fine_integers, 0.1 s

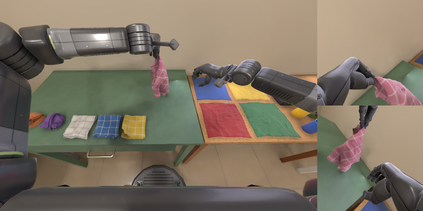R 538 -210 1022, 28 19 -94, 78 53 34, 34, tips 15 22 124, 21 71 126, 4 72 126, -12 72 122, -28 73 109. L 592 9 1140, 41 -7 -91, -90 16 -41, 0, tips 15 -41 126, 21 -53 126, 4 -48 125, -12 -46 121, -28 -49 109. Base. Head 0 52. Camera 75 -2 1417, 60 0 -80, 0 -100 0
53776,-21021,102237,13740,25999,4569,3424,1492,2216,12417,2088,7116,12570,406,7165,12552,-1233,7164,12176,-2787,7325,10890,59189,942,114035,-18160,21691,-4696,0,1523,-4069,12565,2095,-5289,12639,371,-4783,12483,-1245,-4648,12114,-2800,-4867,10903,0,0,0,-7,9065

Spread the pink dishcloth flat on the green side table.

51850,-20631,102750,12725,26243,5376,3410,1509,2187,12414,2085,7121,12568,409,7170,12549,-1230,7169,12172,-2782,7343,10890,57818,1177,116587,-17601,21571,-5440,0,1927,-7481,10900,1924,-3277,11765,502,-4017,12021,-1245,-4642,12115,-2791,-4863,10904,17,4,1,-9,9065
